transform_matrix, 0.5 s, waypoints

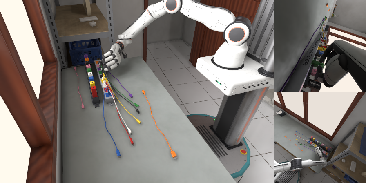R 739 -310 68, 93 13 -34, -12 99 5, 3, tips 24 49 155, 25 85 157, 9 62 101, -14 57 89, -31 57 80. Base. Camera 825 720 651, -25 -76 -61, -95 31 0
matrix: -0.347 -0.119 0.930 0.739 0.009 0.992 0.130 -0.310 -0.938 0.053 -0.343 0.068; gripper: 0.003; thumb: 0.024 0.049 0.155; index: 0.025 0.085 0.157; middle: 0.009 0.062 0.101; ring: -0.014 0.057 0.089; little: -0.031 0.057 0.080
base: 0.000 0.000 0.000

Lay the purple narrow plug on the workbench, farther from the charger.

matrix: -0.344 -0.119 0.931 0.735 0.008 0.992 0.130 -0.311 -0.939 0.052 -0.340 0.070; gripper: 0.002; thumb: 0.024 0.049 0.156; index: 0.026 0.084 0.156; middle: 0.009 0.061 0.105; ring: -0.014 0.057 0.093; little: -0.030 0.056 0.084
